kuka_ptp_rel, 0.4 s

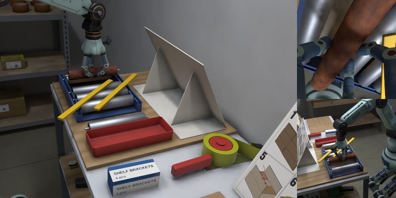R joints -17 17 85 -3 67 108, 484 143 98, 0 1 -100, 0 -100 -1, 36, tips 0 -34 147, 16 15 143, -16 15 143. Torso joints 151. Base. Camera 182 -938 596, 41 78 -48, 90 -43 7

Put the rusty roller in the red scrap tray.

PTP_REL {A1 2.65, A2 -1.83, A3 -1.11, A4 0.63, A5 2.81, A6 -2.97}
GRIP(21.5)
